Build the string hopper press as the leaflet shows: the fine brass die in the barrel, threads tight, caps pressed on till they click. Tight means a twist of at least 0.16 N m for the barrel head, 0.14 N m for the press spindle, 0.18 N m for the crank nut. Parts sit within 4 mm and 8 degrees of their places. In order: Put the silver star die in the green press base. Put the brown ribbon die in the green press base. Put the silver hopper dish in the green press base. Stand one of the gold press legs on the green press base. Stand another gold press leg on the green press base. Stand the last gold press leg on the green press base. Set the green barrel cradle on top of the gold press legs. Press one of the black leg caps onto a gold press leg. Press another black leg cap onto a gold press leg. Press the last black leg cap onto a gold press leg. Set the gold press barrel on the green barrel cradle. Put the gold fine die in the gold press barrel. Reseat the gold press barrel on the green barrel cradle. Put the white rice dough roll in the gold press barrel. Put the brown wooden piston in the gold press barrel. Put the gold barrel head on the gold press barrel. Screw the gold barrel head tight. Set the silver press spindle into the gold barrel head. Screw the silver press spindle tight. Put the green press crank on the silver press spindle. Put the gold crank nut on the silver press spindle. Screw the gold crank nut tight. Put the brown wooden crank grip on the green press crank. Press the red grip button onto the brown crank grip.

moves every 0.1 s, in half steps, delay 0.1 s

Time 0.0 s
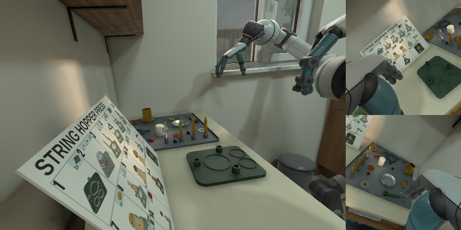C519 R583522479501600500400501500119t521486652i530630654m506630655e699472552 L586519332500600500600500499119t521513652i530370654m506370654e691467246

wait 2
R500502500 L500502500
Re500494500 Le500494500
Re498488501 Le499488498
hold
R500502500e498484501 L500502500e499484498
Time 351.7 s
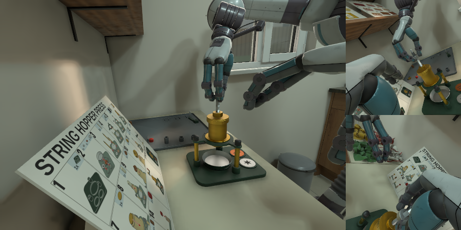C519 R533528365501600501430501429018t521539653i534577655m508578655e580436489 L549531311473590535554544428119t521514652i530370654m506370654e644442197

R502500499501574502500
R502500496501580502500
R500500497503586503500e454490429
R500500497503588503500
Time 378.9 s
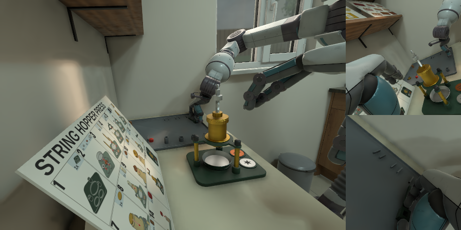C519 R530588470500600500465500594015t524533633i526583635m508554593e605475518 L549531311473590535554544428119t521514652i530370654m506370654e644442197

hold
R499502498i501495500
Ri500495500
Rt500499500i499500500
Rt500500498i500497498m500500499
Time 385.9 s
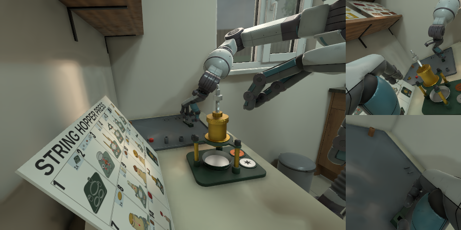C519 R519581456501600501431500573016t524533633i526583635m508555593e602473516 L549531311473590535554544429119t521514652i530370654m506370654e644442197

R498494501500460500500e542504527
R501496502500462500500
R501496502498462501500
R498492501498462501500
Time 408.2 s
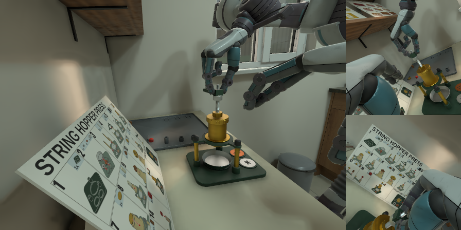C519 R532523365493600504403494478007t522539653i524576655m509556579e572446483 L549531311473590535554544428119t521514652i530370654m506370654e644442197

R500500500
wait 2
Rt502519494i503480493
Rt501507498i501492498
Rt500499500i500501500
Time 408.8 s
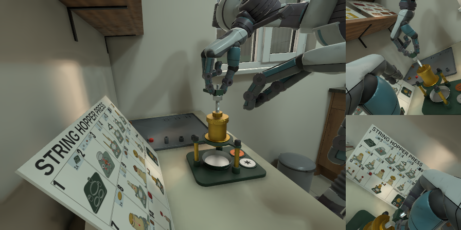C519 R532523365493600504403494478008t522538653i524577655m509556579e571446483 L549531311473590535554544428119t521514652i530370654m506370654e644442197

hold
Ri500501500
Rt501500500
Rt501498500i500502500
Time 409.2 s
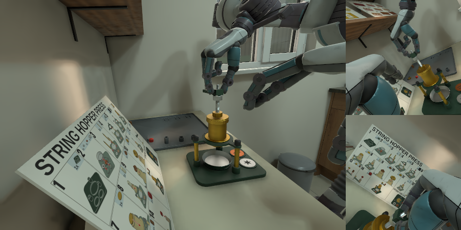C519 R532523365493600504403494478011t522536653i523579655m509556579e571446483 L549531311473590535554544428119t521514652i530370654m506370654e644442197

hold
Rt500498500
Ri500501500m500499503
Rt499500500m500498508
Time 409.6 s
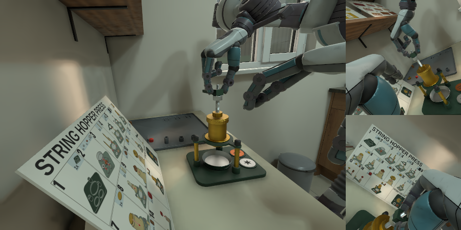C519 R532523365493600504403494478013t522534653i523581655m509556579e571446483 L549531311473590535554544428119t521514652i530370654m506370654e644442197

Rm500498509
Rm499499508
Rm499500506
R500498500m500500503
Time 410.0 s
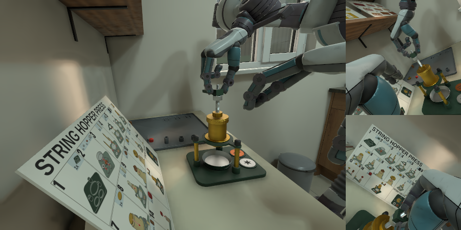C519 R532523365493600504403494478012t522534653i523581655m508554590e571446483 L549531311473590535554544428119t521514652i530370654m506370654e644442197

R500486500m500500503
R500472500m500501502
R500456500
R500444500e512468505
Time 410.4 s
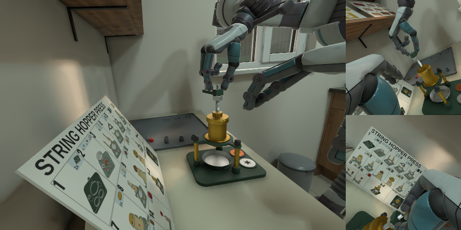C519 R532518365493600505403494478013t522535653i523581655m508554593e572443483 L549531311473590535554544428119t521514652i530370654m506370654e644442197

R500442500e514466507
R500450500e511472504
R500472500
R500488500
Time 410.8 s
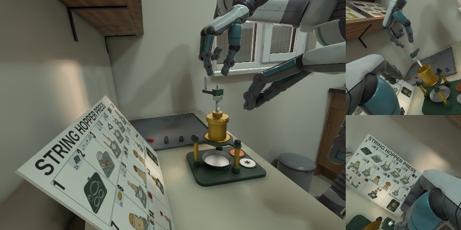C519 R532508365493600504403494478013t522535653i523581655m508555593e575438484 L549531311473590535554544429119t521514652i530370654m506370654e644442197

hold
hold
hold
Rt500496501i499506501
Rt499482503i498521502
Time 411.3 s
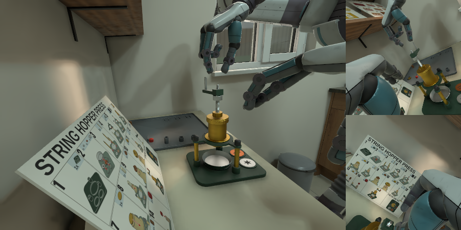C519 R532508366493600504403494478014t521534653i523582655m508555593e575438484 L549531311473590535554544428119t521514652i530370654m506370654e644442197

Rt499465502i498533501
Rt500461499i499540497
Rt501469496i500528495
Rt501483496i501515496
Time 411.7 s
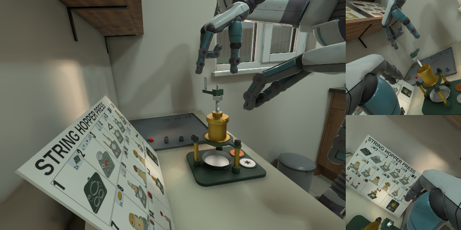C519 R532508365493600505403494478075t521494654i521625654m508555593e575438484 L549531311473590535554544428119t521514652i530370654m506370654e644442197

hold
Rt500497499
hold
R491498505500498500500t500508501i499497500
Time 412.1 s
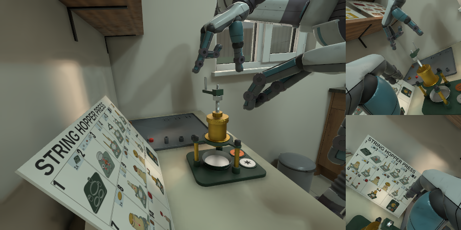C519 R532508365493600505403494478082t521487652i522624655m508555593e575438484 L549531311473590535554544428119t521514652i530370654m506370654e644442197

R476492513499494498500t500512501i499493500
R460486524499490498500t500514501i499491500
R445482535499486498500t500512501i500493499e526508536
R432484544499484498500t500511500i500493499e529510539
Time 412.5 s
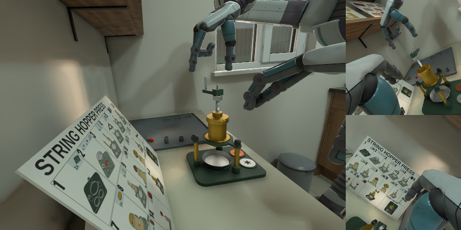C519 R525506370494600504404495472062t522501653i521613655m508555593e578439489 L549531311473590535554544429119t521514652i530370654m506370654e644442197

R419490550499480498500t500511500i500492500e527516537
R414512551499478498500t500510495i500491496
R416536550499478498500t501511488i501490490
R422562547500478500500t502510484i502490485
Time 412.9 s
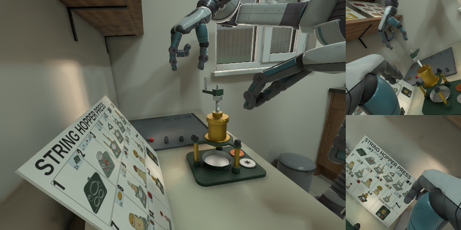C519 R508508380495600503409497458042t522516649i522601651m508555593e582445495 L549531311473590535554544429119t521514652i530370654m506370654e644442197

R428572545500478500500i503491484e501542513
R431574542499476498500t501506491i502491490
R432576541499476498500t501507495i502491495
R432578541499478498500t500510497i501492499
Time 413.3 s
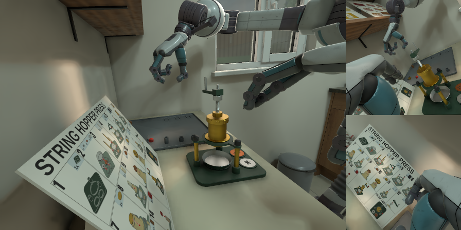C519 R493523389497600502418498443026t524525635i525589635m508555593e581454497 L549531311473590535554544428119t521514652i530370654m506370654e644442197

R432578541500478500500t500508499e486542493
R429576541498478501500t500497501i500499500e484544490
R431576539497478500500t501502498i501493498m500500497e481550485
R432576541499478498500t500500499i500499500m500499500e476556479
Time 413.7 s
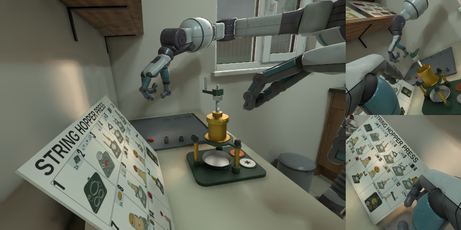C519 R479539397498600501428499430020t524529634i526583635m508555592e577464494 L549531311473590535554544429119t521514652i530370654m506370654e644442197

R432574541500478500500t500504499m500500501e476558473
R433582542502476499500t500503499i500499500m500500501e474568467
R431574542500476500500t500507498i501493498m500500497e470568460
R432578541500478500500t500500501i500501500m500500501e466572450
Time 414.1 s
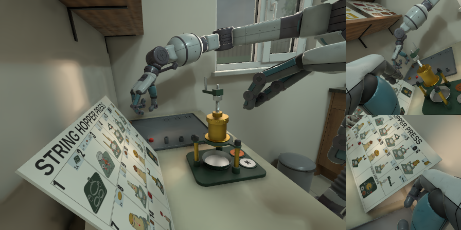C519 R465555406499600500441500419013t525534632i526580634m508554592e571477487 L549531311473590535554544428119t521514652i530370654m506370654e644442197

R434578540500478500500t500499501m500500501e464570438
R435570538500480500500
R442568534503480500500
R451562529503482500500
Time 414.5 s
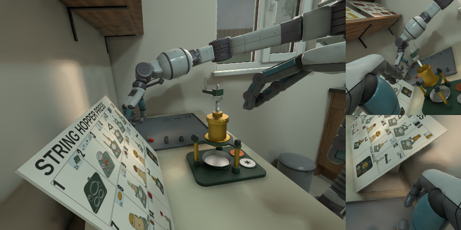C519 R452570414500600499454500411015t525533633i526583635m508554593e564491472 L549531311473590535554544428119t521514652i530370654m506370654e644442197

R459552523503486500500
R472546517503490500500
R483538507503492500500
R493526504
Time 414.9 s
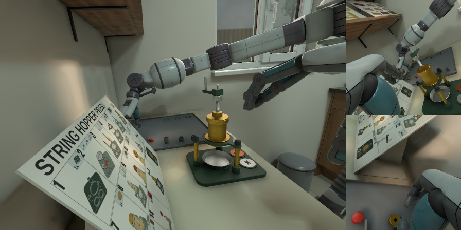C519 R445580417501600499462500407015t524533633i526583635m508554593e558499456 L549531311473590535554544428119t521514652i530370654m506370654e644442197

hold
R498500501
hold
hold
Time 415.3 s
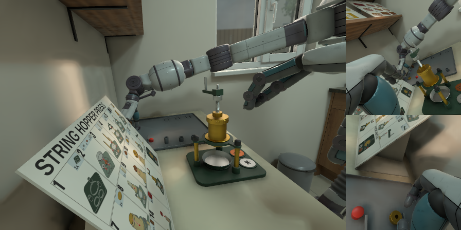C519 R445582417501600500463500407015t524533633i526583635m508554593e558500454 L549531311473590535554544428119t521514652i530370654m506370654e644442197

hold
hold
R497500500
hold
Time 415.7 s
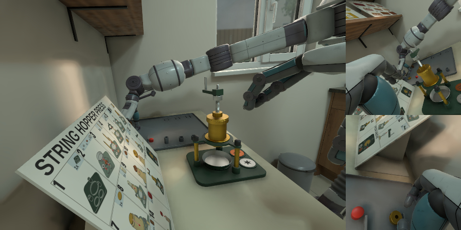C519 R445582417501600500463501407015t524533633i526583635m508554593e558500454 L549531311473590535554544428119t521514652i530370654m506370654e644442197

hold
hold
R506510500
R514522501
R514528501500498500500
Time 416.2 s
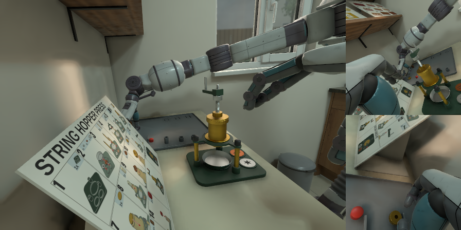C519 R445583417501600500463501407015t524533633i526583635m508554593e558501455 L549531311473590535554544429119t521514652i530370654m506370654e644442197

R508524501
R502514499
hold
hold
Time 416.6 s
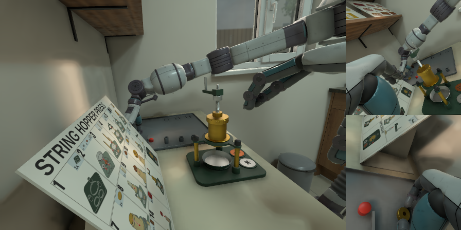C519 R447587417501600500464501407015t524533633i526583635m508554593e559503455 L549531311473590535554544428119t521514652i530370654m506370654e644442197

hold
hold
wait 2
R501500502
hold
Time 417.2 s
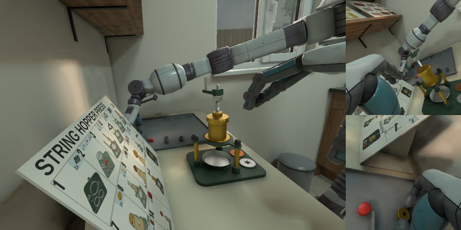C519 R447587417501600500464501407015t524533633i526583635m508554593e559503455 L549531311473590535554544428119t521514652i530370654m506370654e644442197

hold
hold
Rt500503500i500497500
Rt500505500i501496500
Ri501496500
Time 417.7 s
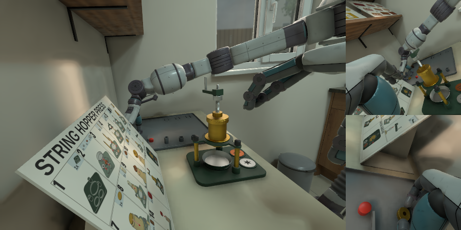C519 R447587417501600500464501407013t525534633i526582635m508554593e559503455 L549531311473590535554544428119t521514652i530370654m506370654e644442197

Ri500500501
Ri499501500
Rt499501500
Rt500502500
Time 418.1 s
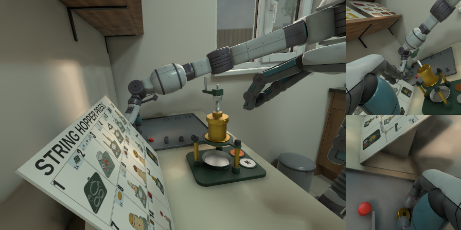C519 R447587417501600500464501407008t524539633i526581635m508554593e559503455 L549531311473590535554544428119t521514652i530370654m506370654e644442197

Rt500503500
Rt500503500
Rt500503500
hold
Rt500502500
Rt500502500
hold
Rt500502500
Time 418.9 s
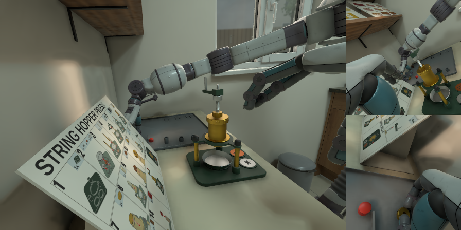C519 R447587417501600500464501407003t524544633i526581635m508554593e559503455 L549531311473590535554544428119t521514652i530370654m506370654e644442197

Rt500502500
Rt500502500
Rt500502500
Rt500502500
Rt500502500
Rt500502500
Rt500502500
Rt500502500
Rt500502500
Rt500502499
Rt500503499
Rt499499499i500499500
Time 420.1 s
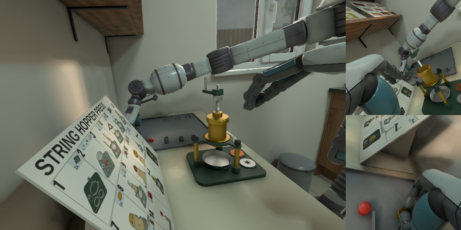C519 R447587417501600500464501407000t525550633i526581635m508554593e559503455 L549531311473590535554544428119t521514652i530370654m506370654e644442197

Rt500501498i501496498m500500498
Rt499500500i500497500m500500501
Rt500501501i500501501m500500501
Rm500500501
Rt500498500i500499500
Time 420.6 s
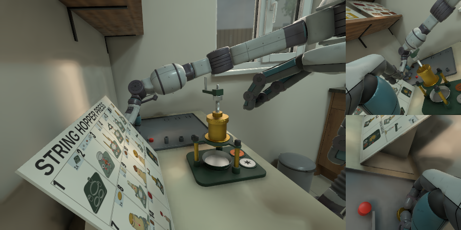C519 R447587417501600500464501407000t524550633i526580635m508554593e559502455 L549531311473590535554544428119t521514652i530370654m506370654e644442197

Rt501502498i501494498m500500497
Rt501506496i501490496m500499496
Rt501508495i501491496m500499496
Rt501507497i501494498m500500496
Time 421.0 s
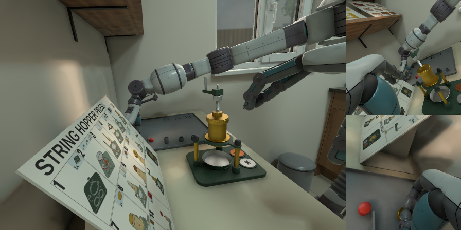C519 R447587417501600500464501407000t525554630i527572632m509553589e559503455 L549531311473590535554544428119t521514652i530370654m506370654e644442197

Rt499496503i499502503m500501504
Rt499497503i499499503
Ri500498503
Ri501496501
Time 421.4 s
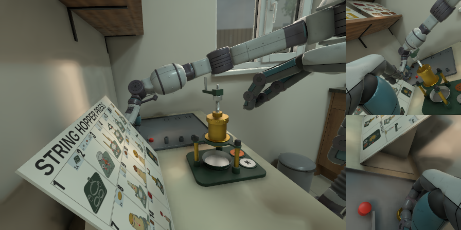C519 R447587417501600500464501407000t524552632i527571635m509554593e559502455 L549531311473590535554544428119t521514652i530370654m506370654e644442197

R500502500t500500501i501495501
Ri500495500
Rt500502499i500497498m500500499
Rt501503498m500499496
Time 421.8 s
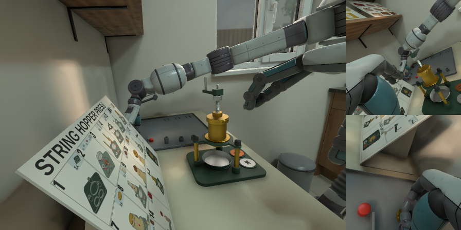C519 R447587417501600500464500407000t524551634i527568636m509554593e559502455 L549531310473590535554544429119t521514652i530370654m506370654e644442197

Rt500502499i500500499
Rt500502499i500499499m500500496
Ri500498500m500500496
R500492500t501500500i500499500m500500498
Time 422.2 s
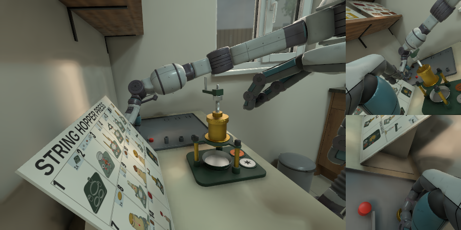C519 R447587417501600500464501407000t524552633i527568635m509554588e559503455 L549531311473590535554544428119t521514652i530370654m506370654e644442197

R500476500t500493501i499506500m500500501e503480521
R496462501t500485501i498512500m500499504e502472520
R493454504t500483500i498514500m500499504e498474510
R491468502498500501500m500500503e496484498
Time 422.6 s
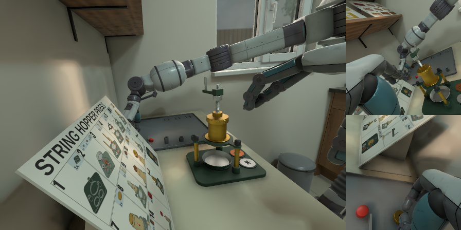C519 R446580418500600500463501407006t524539634i526579635m509553590e559498458 L549531311473590535554544428119t521514652i530370654m506370654e644442197

R493500504m500501502
R496520501m500501502
hold
hold
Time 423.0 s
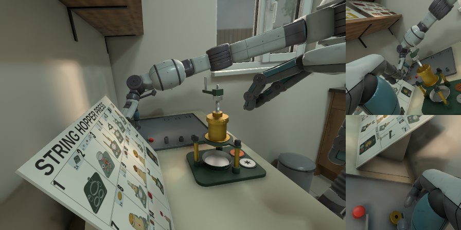C519 R445581418500600500463500407015t524533633i526583635m509554593e558499456 L549531310473590535554544429119t521514652i530370654m506370654e644442197

hold
hold
R500502500
R500504500
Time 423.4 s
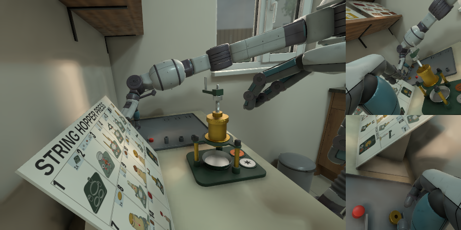C519 R445581418500600500463500407015t524533633i526583635m509554593e558499456 L549531311473590535554544428119t521514652i530370654m506370654e644442197

R503510497
R506516498502502499500
R509522498
R509522498
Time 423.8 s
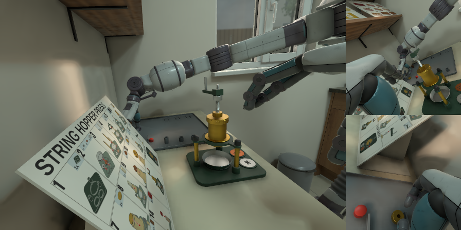C519 R446584417501600501463501407015t524533633i526583635m509554593e559500457 L549531311473590535554544429119t521514652i530370654m506370654e644442197

R506520498
R502516499
R500510500
hold
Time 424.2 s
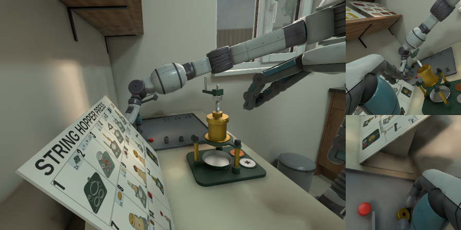C519 R447587417501600501463501407015t524533633i526583635m509554593e559502456 L549531311473590535554544428119t521514652i530370654m506370654e644442197

hold
Rt500502500i500498500
Rt500505500i501495500
hold
Ri501495500
